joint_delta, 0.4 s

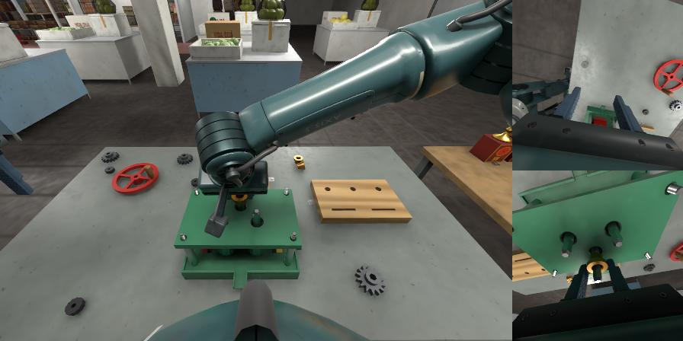R joints 118 6 -108 113 -95 74 106, 399 36 991, 44 -1 -90, -1 100 -1, 35. L joints 90 88 -61 124 107 -115 -49, 299 381 1077, 0 1 -100, 100 2 0, 60. Torso joints 372. Base. Head 0 41. Camera 113 0 1308, 75 0 -66, 0 -100 0

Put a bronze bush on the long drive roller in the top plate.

R489496490502484494510465 B500500500 E501500
